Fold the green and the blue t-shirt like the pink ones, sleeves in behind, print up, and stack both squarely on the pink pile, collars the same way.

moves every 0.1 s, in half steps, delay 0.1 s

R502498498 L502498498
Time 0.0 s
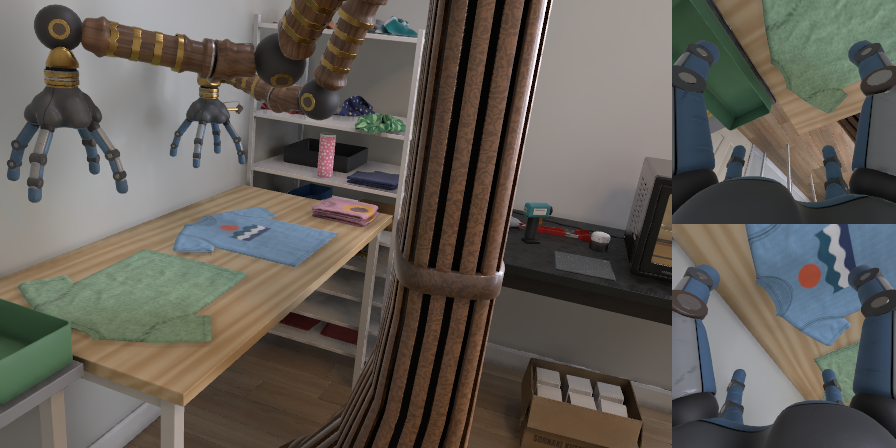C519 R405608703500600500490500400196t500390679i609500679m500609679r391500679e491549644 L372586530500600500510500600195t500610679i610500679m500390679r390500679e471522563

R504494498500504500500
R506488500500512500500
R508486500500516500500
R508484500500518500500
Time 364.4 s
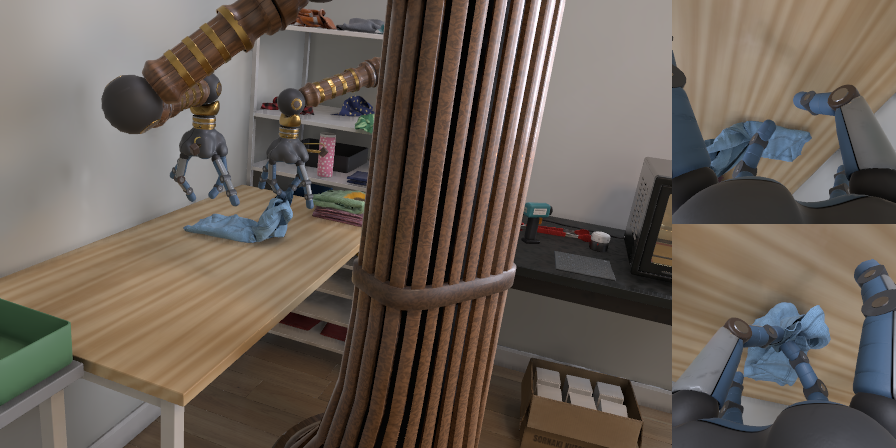C519 R469629688500600500429500430000t500487675i616500677m499507672r385500677e558519725 L417618631500600500430500429041t500531679i646500657m500470679r354500657e406546527

R530512476 L536504494500496500500
R530516478e510508500 L538502494500496500500
R530518478e510508500 L538504494500496500500
R530518480 L538504496500496500500
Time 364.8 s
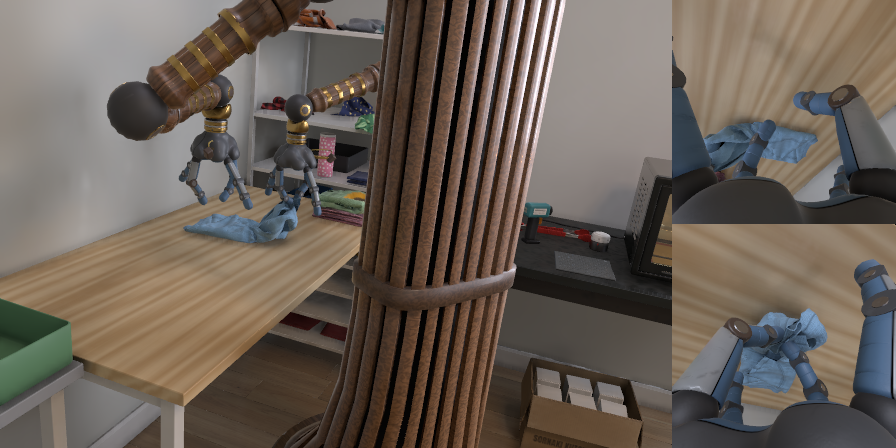C519 R476633682500600500429500430000t500487675i616500677m499507672r385500677e561522725 L426619629500600500432500426041t500531679i646500657m500470679r354500657e409549526

R530520480 L538504496498496500500
R528522482 L538504496498496500500
R528522482 L536504498500496500500
R526520484 L536504498500496500500
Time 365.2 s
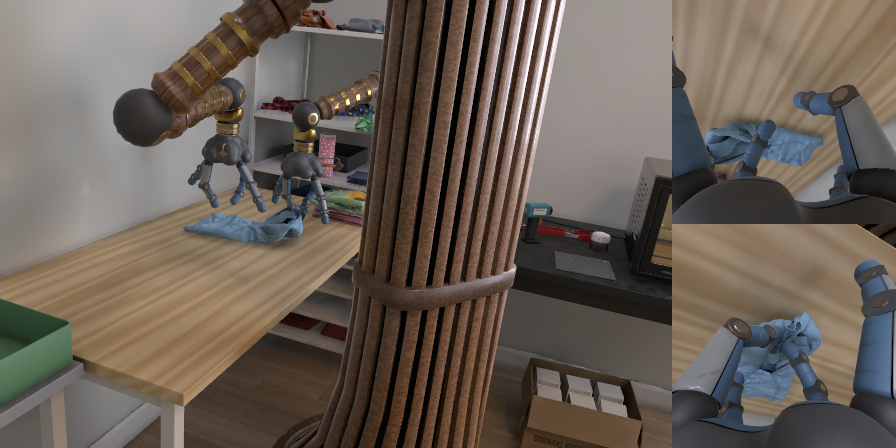C519 R482638678500600500429500430000t500487675i616500677m499507672r385500677e564525725 L434620629499600500435499424041t500531679i646500657m500470679r354500657e411552527

R526520486 L536504498500496500500
R526522486 L534504498500496500500
R524520488 L534502498500496500500
R522520490 L534502498500496500500
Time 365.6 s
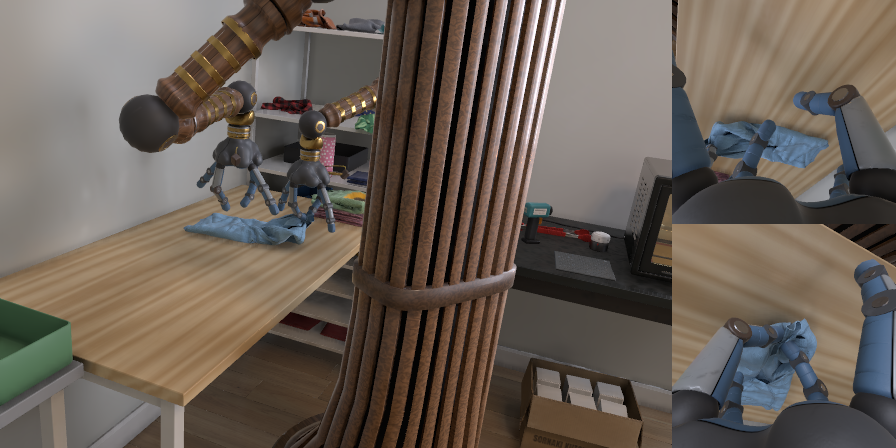C519 R487643675500600500429500430000t500487675i616500677m499507672r385500677e568528724 L441622628499600500437499422041t500531679i646500657m500470679r354500657e413555528

R522520490 L534504500500496500500
R522518490 L530504500
R520518492 L528502498500496500500e516516506
R518516492 L528502498
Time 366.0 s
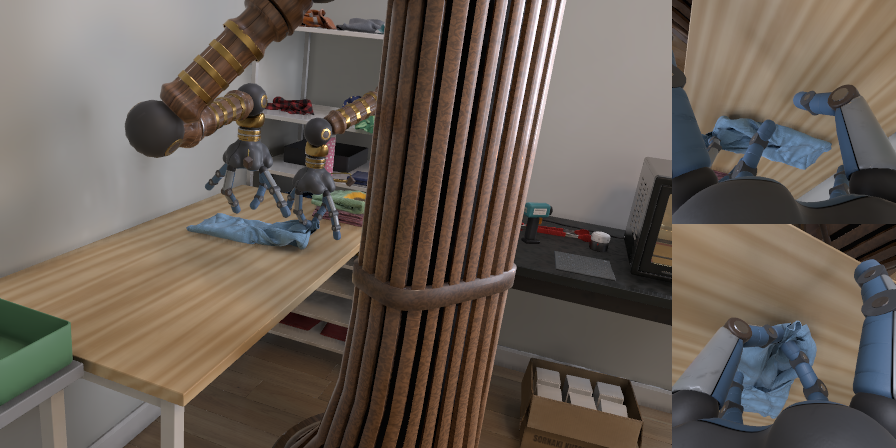C519 R491647673500600500429500430000t500487675i616500677m499507672r385500677e570531723 L447623629499600500440499420041t500531679i646500657m500470679r354500657e415557530

R518516492 L528502500500498500500
R516516494e504504498 L524502500500498500500
R514512494e502502500 L522502500500498500500
R508506496 L514502500
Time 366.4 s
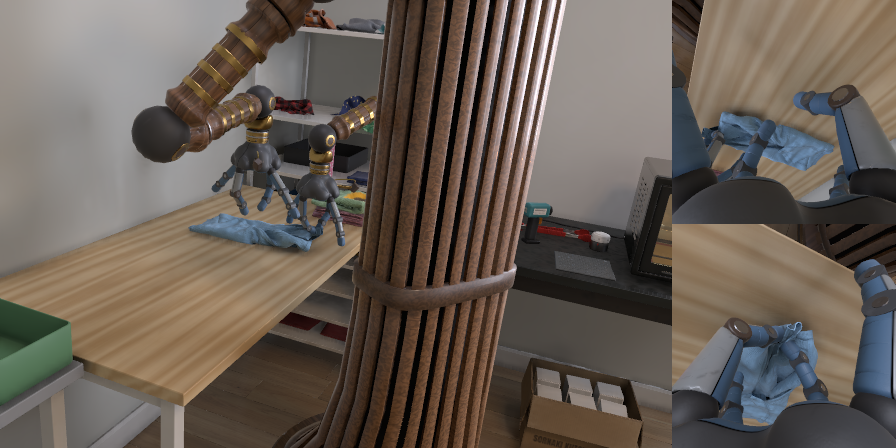C519 R495651672500600500429500430000t500487675i616500677m499507672r385500677e572533722 L452623629499600500441499419041t500531679i646500657m500470679r354500657e418560531

hold
L502498498
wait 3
R504504500
R504508500
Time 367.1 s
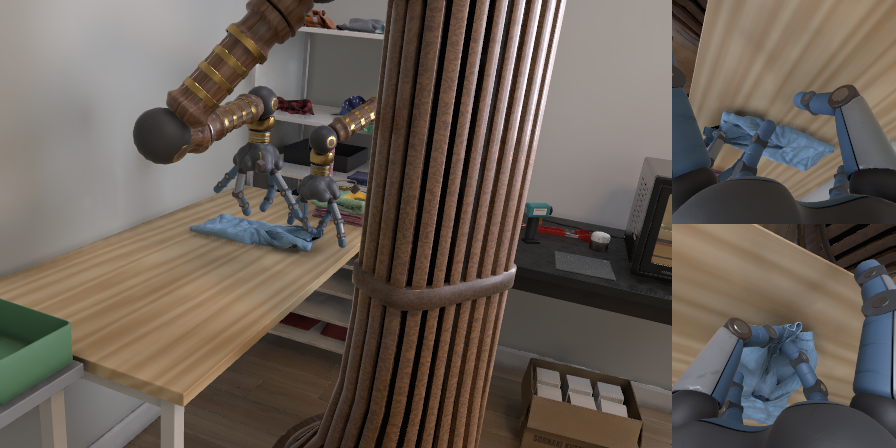C519 R495652671500600500429500430000t500487675i616500677m499507672r385500677e572533722 L453623629499600500442500419041t500531679i646500657m500470679r354500657e419561531

R504510502
R504512502
R504512502
R502508500t500514491
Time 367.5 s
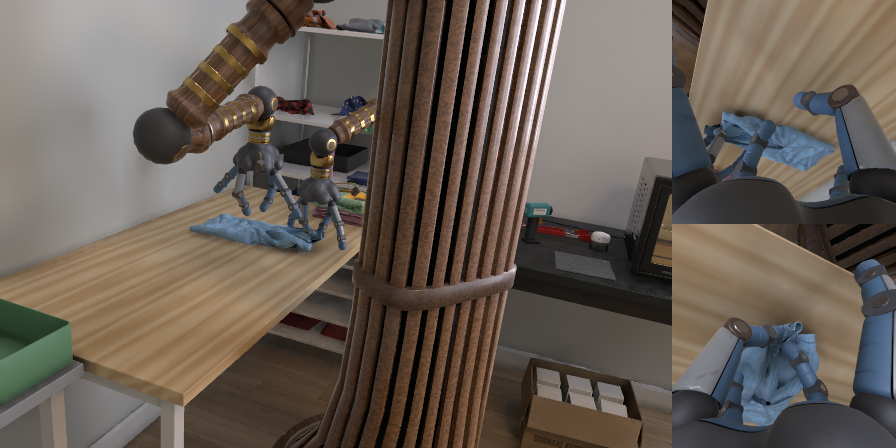C519 R495654672500600500429500430000t500487675i616500677m499507672r385500677e572534721 L453623629499600500442500419041t500531679i646500657m500470679r354500657e419561531

Rt500509495i508500496m501489493r492500496
R502500500t500499501i519500490m501504502r481500489
Rt500491504i522500487m501514507r477500486
Rt500490504i518500488m501516507r480500487
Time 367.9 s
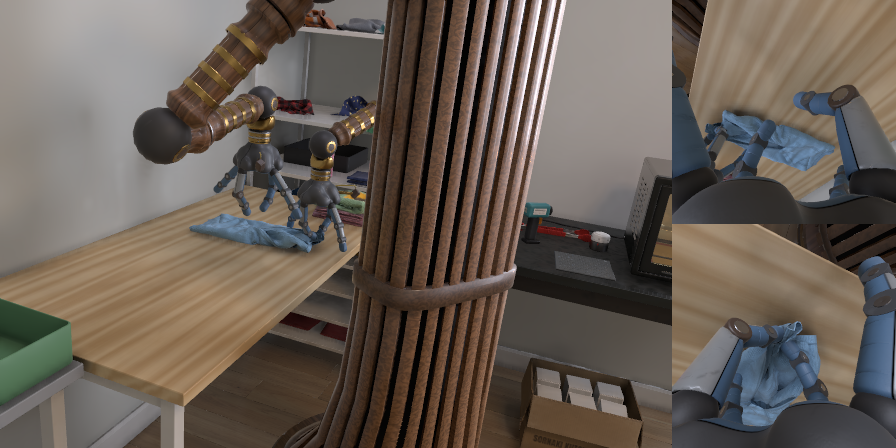C519 R495655672500600500429500430001t500487675i623500674m499507672r378500674e572535721 L453623629499600500442500419041t500531679i646500657m500470679r354500657e419561531

Ri511500492m501514506r486500490
Rt500496501i510500492m500507502r491500493
Rt500497500m500504500
hold
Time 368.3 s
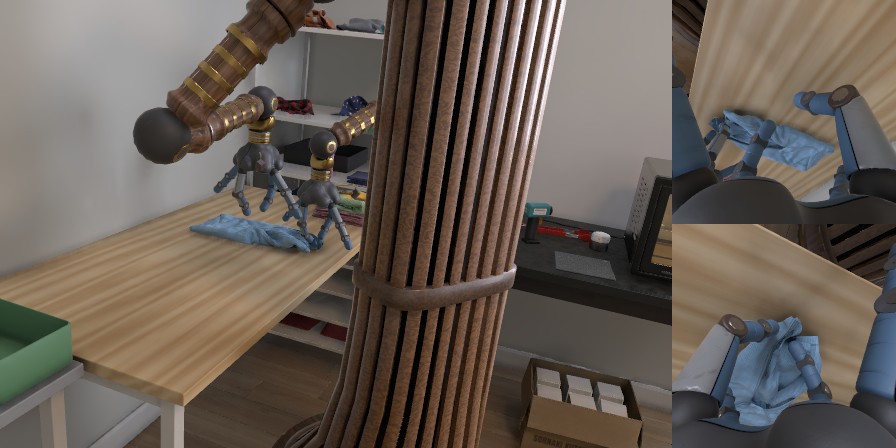C519 R496655672500600500429500430026t500477679i642500661m500523679r356500659e572535721 L453623629499600500442500419041t500531679i646500657m500470679r354500657e419561531

Rm500501500
Rt500497500m500503500
hold
hold
hold
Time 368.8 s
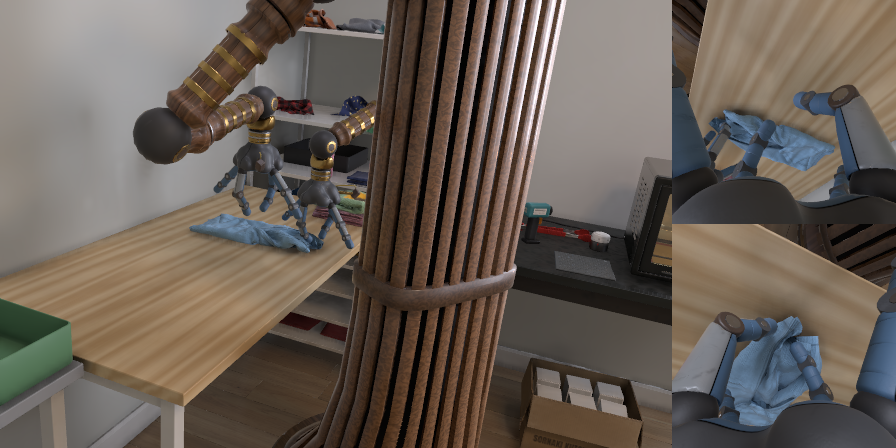C519 R495655672500600500429500430033t500473679i646500658m500526679r354500658e572535721 L453623629499600500442500419041t500531679i646500657m500470679r354500657e419561531

Rt500497500m500503500
hold
Rt500498500
hold
Rt500497500m500503500
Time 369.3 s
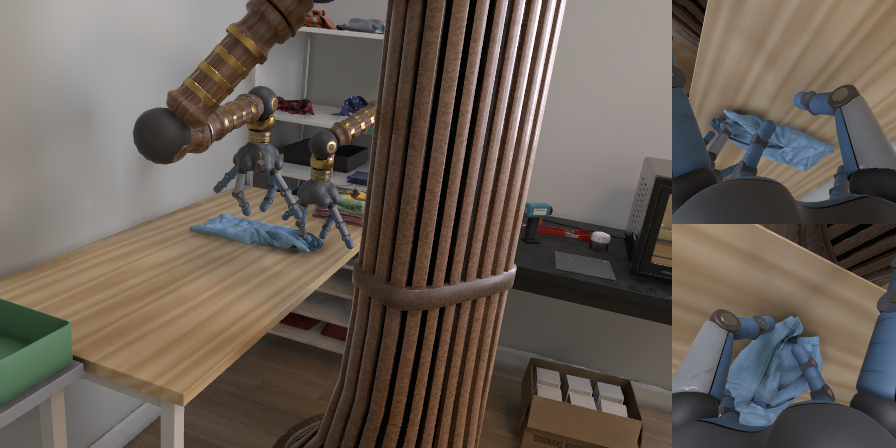C519 R495655672500600500429500430040t500470679i646500658m500530679r354500658e572535721 L453623629499600500442500419041t500531679i646500657m500470679r354500657e419561531

hold
Rt500498500
hold
Rt500498500m500503500
hold
Rt500498500
